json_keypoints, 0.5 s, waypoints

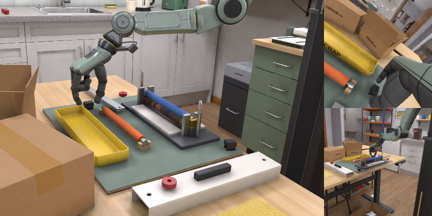R 740 26 41, 2 3 -100, 93 36 4, 24, tips 19 26 148, 20 86 150, 8 52 85, -13 49 76. Base. Camera 714 1079 421, -19 -91 -36, -98 18 5
{"arm": {"points": [736.8, 22.5, 160.8, 719.2, 18.4, 40.1, 760.3, 34.4, 41.6], "thumb": [19.5, 25.9, 148.3], "index": [19.5, 85.6, 149.7], "middle": [8.3, 52.5, 85.5], "ring": [-13.4, 48.7, 76.4]}, "base": [0.0, 0.0, 0.000]}

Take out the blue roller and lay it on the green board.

{"arm": {"points": [736.8, 22.4, 198.1, 720.3, 18.8, 77.5, 759.4, 34.0, 78.9], "thumb": [19.6, 27.6, 148.3], "index": [19.5, 84.5, 149.7], "middle": [7.8, 52.1, 89.8], "ring": [-13.4, 48.1, 79.8]}}
